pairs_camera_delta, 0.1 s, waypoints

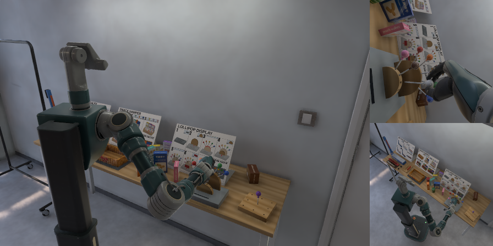R 137 252 1310, 52 50 69, -27 -67 69, 17, tips 15 30 124, 24 61 125, 6 62 125, -10 43 56, -22 42 50. Base. Camera 884, 1 -93 -36

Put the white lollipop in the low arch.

position x=-1 y=+1 z=+1 rotation rx=+0.0 ry=+0.2 rz=+0.0 grip=-14 thumb thumb_x=+1 thumb_y=+15 thumb_z=-4 index index_x=-1 index_y=-6 index_z=-2 middle middle_x=+0 middle_y=-7 middle_z=-3 ring ring_x=+0 ring_y=+0 ring_z=+0 little little_x=+1 little_y=-1 little_z=+0 | base forward=+0 left=-1 turn_left=+0.0
